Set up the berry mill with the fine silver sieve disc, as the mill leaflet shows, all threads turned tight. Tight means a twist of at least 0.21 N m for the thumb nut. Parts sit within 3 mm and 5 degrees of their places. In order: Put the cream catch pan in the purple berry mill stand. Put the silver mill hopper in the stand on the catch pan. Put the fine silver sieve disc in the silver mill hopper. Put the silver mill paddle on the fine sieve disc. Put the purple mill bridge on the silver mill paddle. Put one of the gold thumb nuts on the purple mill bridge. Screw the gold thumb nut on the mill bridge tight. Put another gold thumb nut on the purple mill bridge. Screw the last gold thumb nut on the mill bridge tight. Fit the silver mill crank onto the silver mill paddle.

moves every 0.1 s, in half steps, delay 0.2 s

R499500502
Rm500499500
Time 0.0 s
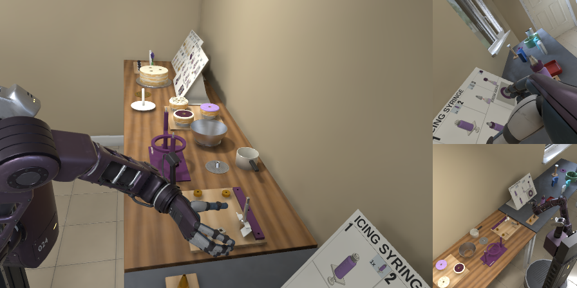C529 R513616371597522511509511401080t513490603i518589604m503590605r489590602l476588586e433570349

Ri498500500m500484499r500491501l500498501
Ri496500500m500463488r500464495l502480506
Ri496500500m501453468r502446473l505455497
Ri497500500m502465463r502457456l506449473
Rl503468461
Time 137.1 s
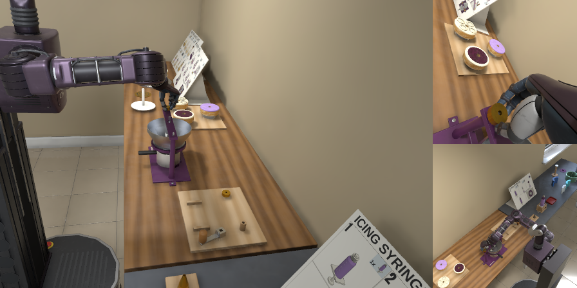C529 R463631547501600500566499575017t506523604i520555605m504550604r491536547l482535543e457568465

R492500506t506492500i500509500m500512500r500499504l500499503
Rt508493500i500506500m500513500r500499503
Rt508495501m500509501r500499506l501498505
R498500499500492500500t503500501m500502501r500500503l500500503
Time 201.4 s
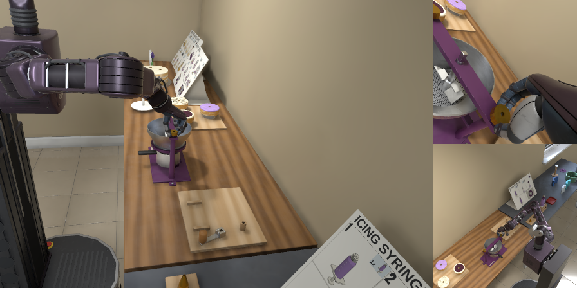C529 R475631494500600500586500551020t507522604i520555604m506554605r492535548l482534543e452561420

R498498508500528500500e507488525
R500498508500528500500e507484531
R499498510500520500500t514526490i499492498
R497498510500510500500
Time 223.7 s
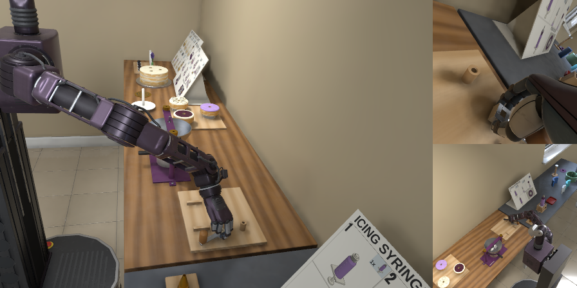C529 R518673425500600501559501419018t512523604i520554605m505555605r492533553l483532548e452591421

R497446501
R497464501r499500498l500500498
hold
Rr500500498l500501498
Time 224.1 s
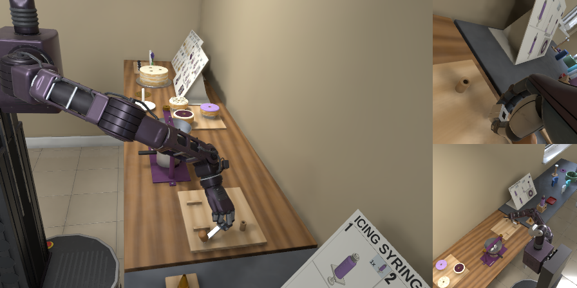C529 R518665425500600501559500419018t512523604i520553605m505555605r492533551l483533546e452585417

hold
R497492501
R497470501t503515496r500501499l500501499
R497448501
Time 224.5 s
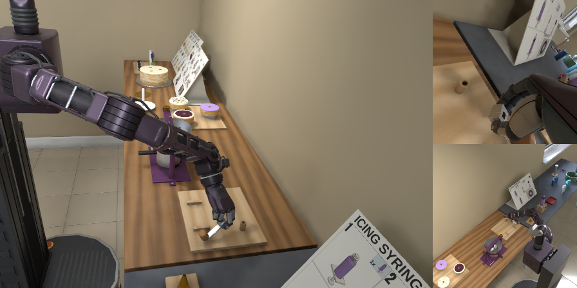C529 R518664425500600501559501419018t512523604i520553605m505555605r492533549l482533544e452585417

R498442499
R497446501e497468489
R497466501r499501499l500501500
hold
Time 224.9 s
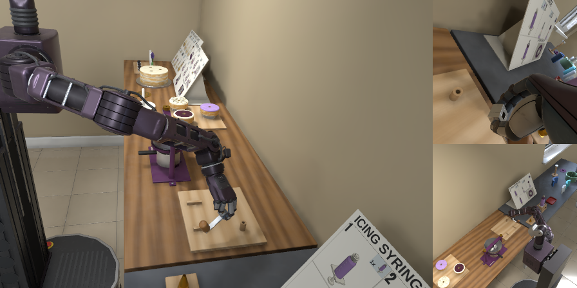C529 R518655425500600501559500419018t513523604i520553605m505554605r492534548l482534543e451580414

hold
hold
Rt501515496r500501500
B495505496
B487513489
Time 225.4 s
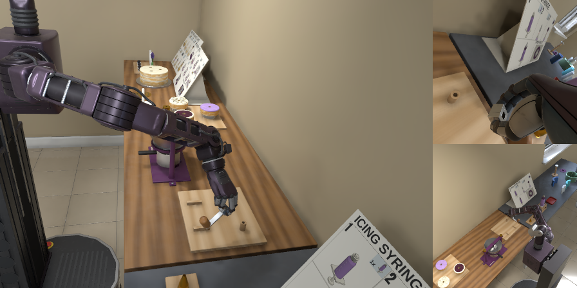C529 R518651425500600501559501419018t513523604i520553605m505554605r491535547l482535543e450577413

B479523481
B472531474
B465539468
B461543465
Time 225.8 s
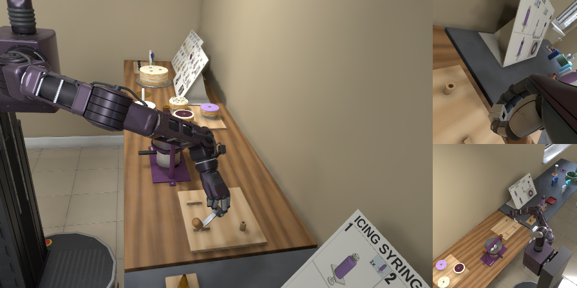C529 R511652424500600501556501417018t513523604i520553605m505554605r491536547l482535543e442577414

B459546462
B458547462
B459545463
B463541466
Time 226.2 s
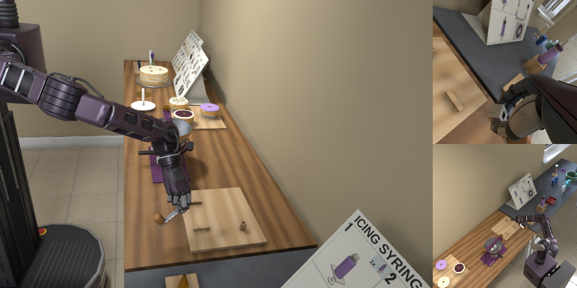C529 R484651424500600501548501412018t513523604i520553605m505554605r491536547l482535543e415577421

B469535470
B475529476
B482519484
B490510492
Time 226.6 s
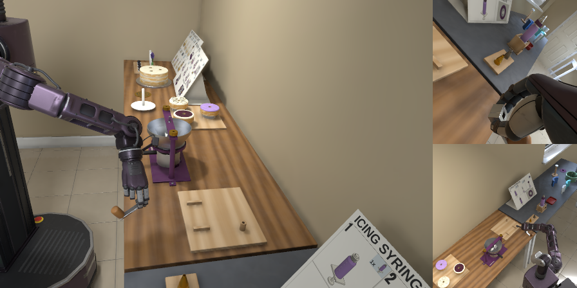C529 R459651426500600501539500408018t513523604i520553605m505554605r491536547l482535543e389577430

hold
hold
hold
hold
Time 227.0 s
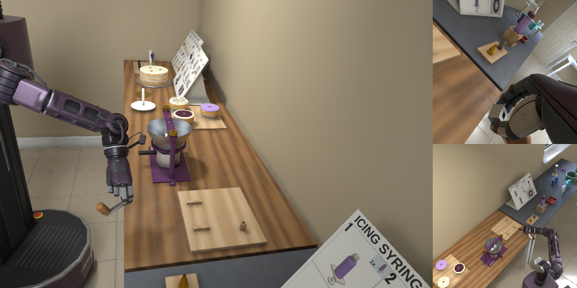C529 R449651427500600501535500406018t513523604i520553605m505554605r491536547l482535543e381577434

hold
hold
hold
R500496506500498500500
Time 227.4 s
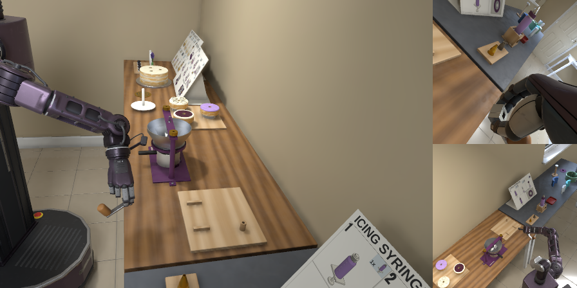C529 R450651427500600501535501406018t513523604i520553605m505554605r491536547l482535543e381577434

R503480526496488502500
R507462548492478504500
R510454568488470504500
R514452580488466504500
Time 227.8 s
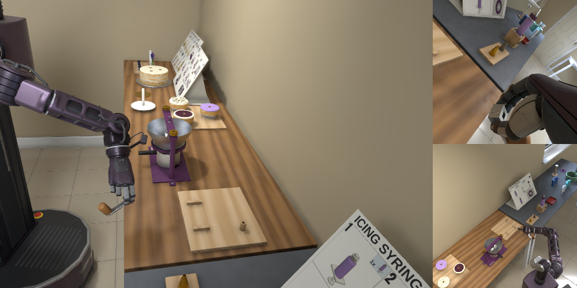C529 R450650429500600500539500408018t513523604i520553605m505554605r491536547l482535543e382576434

R514454584488464506500e519468527
R514456586488464506500e521468531
R514460586488464504500e521472533
R515462590488462504500e523472539
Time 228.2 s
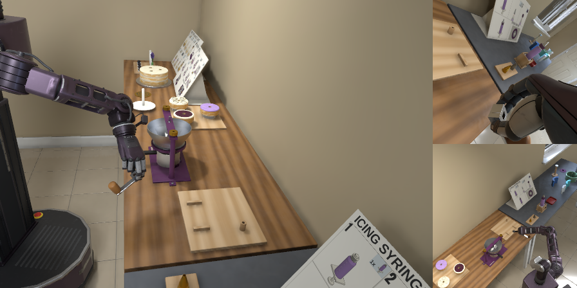C529 R453640445498600490560494420018t513523604i520553605m505554605r491536547l482535543e385570438

R513464588488464506500t502514496i498490497
R513466588488464506500
R515468590488464506500
R515468590488464504500
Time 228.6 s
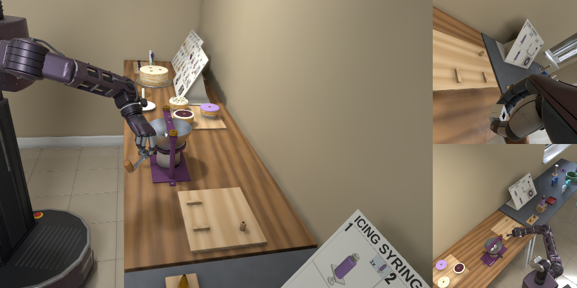C529 R457632463498598480580489441018t513523604i520553605m505554605r491536547l482535543e390564446

R513470588488464504500e519480549
R513470590488464504500e516478552
R513472592488464504500e516484554
R513474592488464506500e514486556
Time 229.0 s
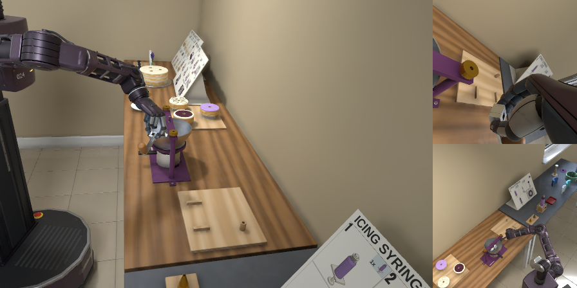C529 R460626482501596471593488466018t514523605i519553605m505554605r491536547l482535543e394560456

R513476592488464506500
R515478592488464504500
R515482592488464504500
R513490588488464504500
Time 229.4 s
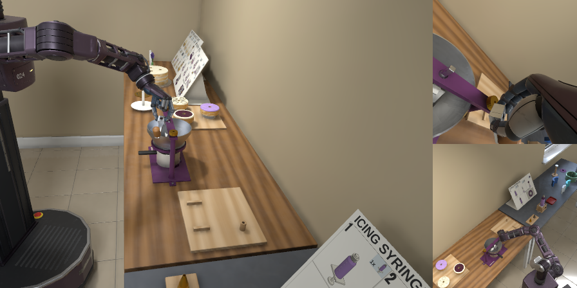C529 R464620501507593463599490493018t514523605i519553605m505554605r491536547l482535543e398557469

R508510570492472502500t501514496i499490497m500497499
R505526544494482500500e507516534
R503522522i499487496m500502501
hold
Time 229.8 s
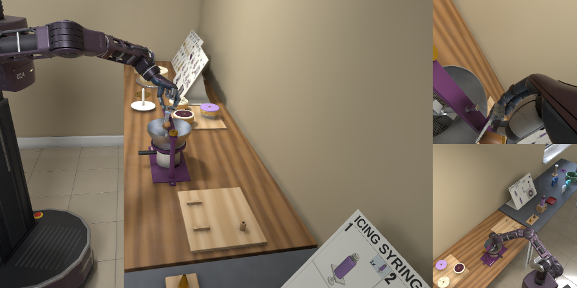C529 R467619519513590458598494518016t513524604i520554606m505550603r491536547l482535543e400559481

Ri498488496
Rt502512497i497487496m500497499
R500498498t503512497i497486495m500496498
R498486500t500506498i500497499m500495498
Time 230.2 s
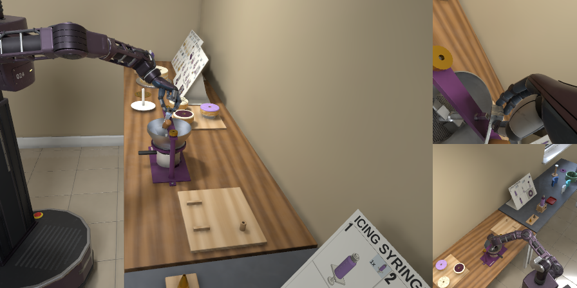C529 R468621522515589457597494522017t512524604i521555606m505551604r491536547l482535543e400561484

R494472500t499495503i501502503m500499502r500498508l501498507
R490468492500498500500t499495503
R487474476t499497503i501499502m500499502
R481488455502496500500t500502501i500496500m500496501
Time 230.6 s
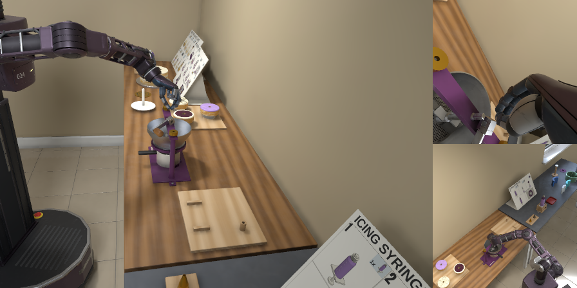C529 R468619521515589458597494522000t513535602i519545604m505547603r491535549l482534544e400559483

R483496459t500505500m500495500
Rt500506500m500495500
Rt500505498i499496498m500498498
Rt501511496i499494498m500495497r500500498l500500498
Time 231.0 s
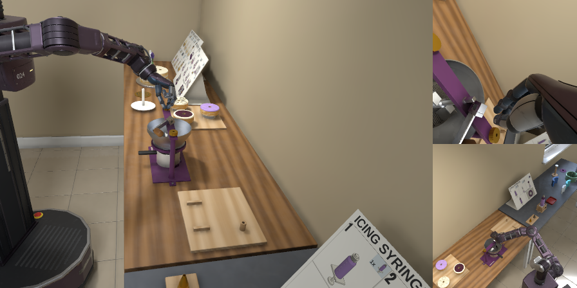C529 R465616514517590459597493524000t513533605i520543606m505545606r491534555l482533550e398556473

R498490502504496498500t501508497i499497499m500498498
R496472496514490496500t500496500i501507501m500507501r500500499l500500499
R492456490520484495500t500483501i501516501m500517501r500500501l500500501
R490448488526478493500t500480501i501521500m501519501r500500502
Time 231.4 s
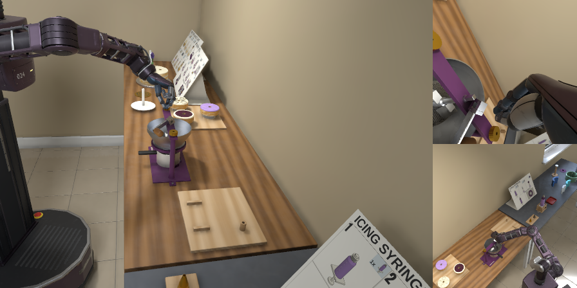C529 R465615514517590460597493525000t513536604i520542606m506542604r491534554l482533549e398555472

R490450484528478493500i500517499m500514500
R489452478528478491500l500500501
R487470472528478491500
R485502466528476493500e464528423
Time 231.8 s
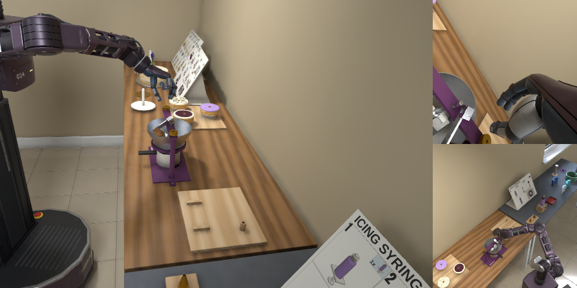C529 R464605511526594480592483536029t512518605i521560606m506561605r491534555l482533550e393553458

R485530468528476493500e466544429
R489546476528478493500e472556441
R492552484528478493500
R494552488528478493500
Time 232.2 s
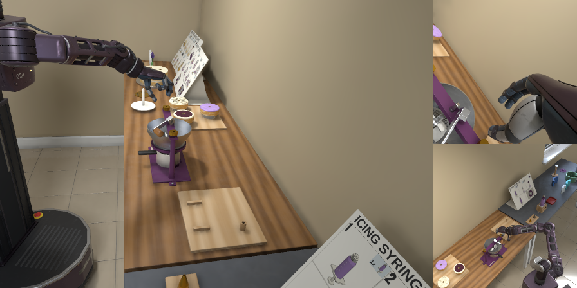C529 R462603506533594502584470545035t512516605i520564606m505563605r491534555l482533550e385558441

R494554490528478493500
R496556492528476491500
R496552496526478493500
R498542496522482495500
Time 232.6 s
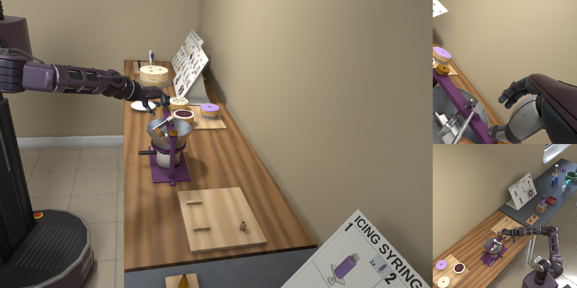C529 R460616503535589530572454551035t512515605i520564606m505563605r491534555l482533550e381571433

R498528500516488496500
hold
R498502502
R498498502
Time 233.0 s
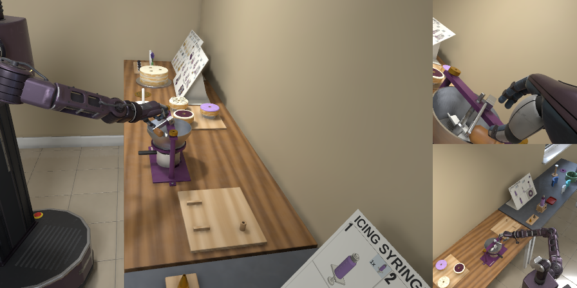C529 R460625502534580549563442552035t512515605i520564606m505563605r491534555l482533550e382576434

hold
R498510502500500498500
R498528500502498498500
R498538500
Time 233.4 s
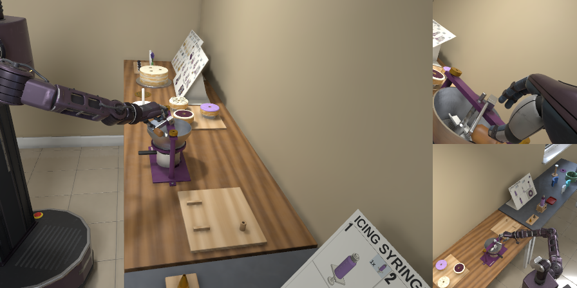C529 R460625502534580549563442552035t512515605i520564606m505563605r491534555l482533550e382577434

R498532502
R498526502
R498524502
R498518502
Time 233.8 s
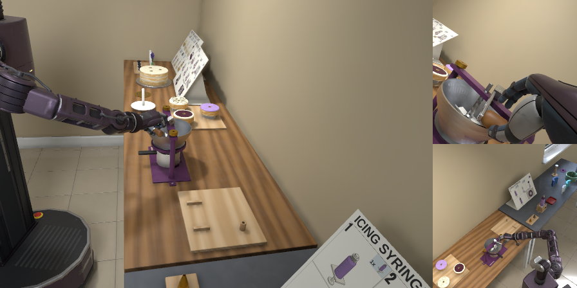C529 R460633502534579550562441552035t512515605i520564606m505563605r491534555l482533550e382582435

hold
hold
hold
Rt500508499i500493499m500495500
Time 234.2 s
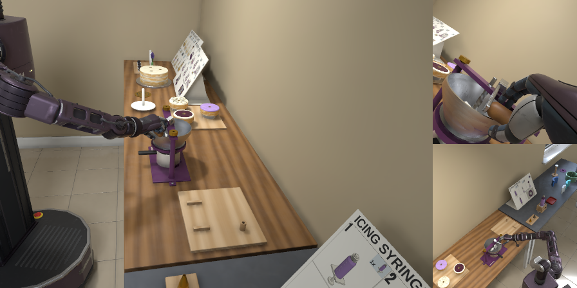C529 R460636502534579550562441552035t512515605i520564606m505563605r491534555l482533550e382585435

hold
Ri500493500m500495500
Rt500504500i500495500m500495500
Rt500503500i499500500m500495500
Rt500498500m500495500
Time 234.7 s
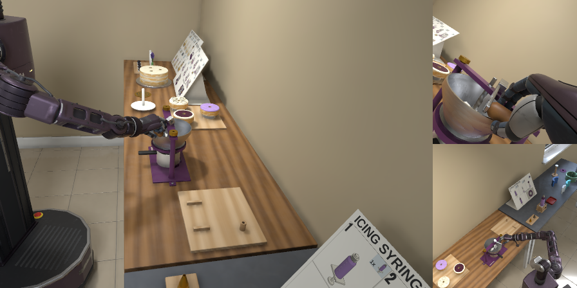C529 R460636502534579550562441551022t513523604i520557606m505558605r491534555l482533550e382585435

Rt500504499i499496499m500498499
Rt501513496i499491498m499494497r500500498l501500498
Rt502522493i499487497m499491496
Rt502523492m499490496r500500497
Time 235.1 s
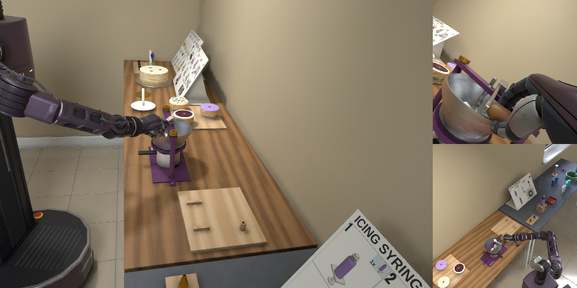C529 R460636502534579550562441551020t513523604i520556605m506556605r491534555l482533550e382585435

Ri499487496m500490496l500500498
R500490502r500500498
R500480502i498487496r500500498l500500498
R498468502r500500498l501500498
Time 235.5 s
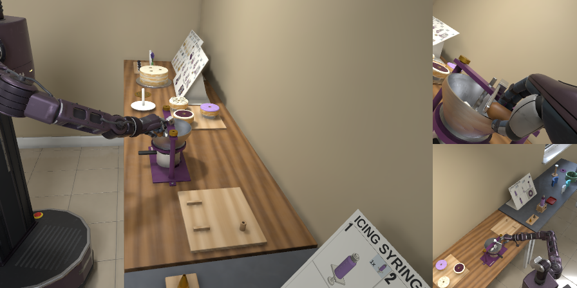C529 R460636502534579550562441551018t512524604i520555605m505555605r492534553l482533547e382585435

R496460502
R498456502t504523491r500500498l500501498
R498460502
R498474502
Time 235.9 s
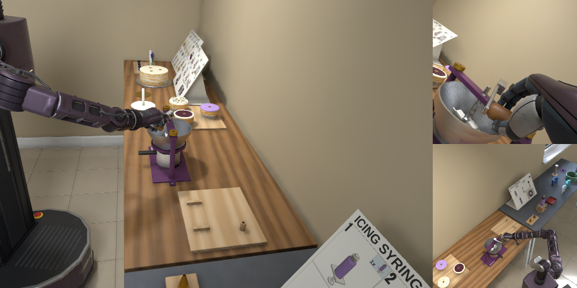C529 R460630502534579550562441551018t512524604i520555605m506555605r492533551l483533546e382581434

Rt504522492r500501498l500501499
hold
hold
R498488504496496490500
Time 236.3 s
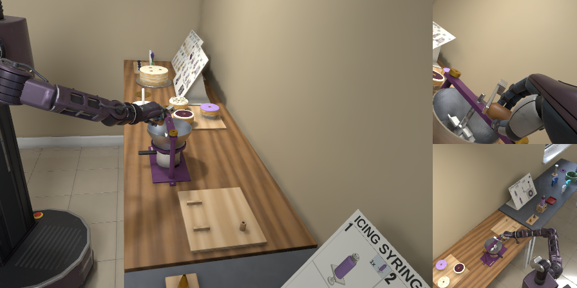C529 R460625501534579550562441551018t512524604i520555606m506555605r492534548l482535544e381577434

R498476504491492482500
R498470504487490476500r500501499l500500499
R498466504485488472500
R498466504483488469500
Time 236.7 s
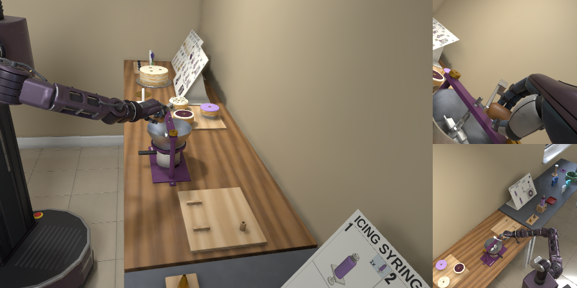C529 R460622502539578548555438557018t513524604i520555606m506555605r492534548l482535543e381576433

R500466504483488469500
R500466504483486471500
R500464504483486471500
R502466506483486471500
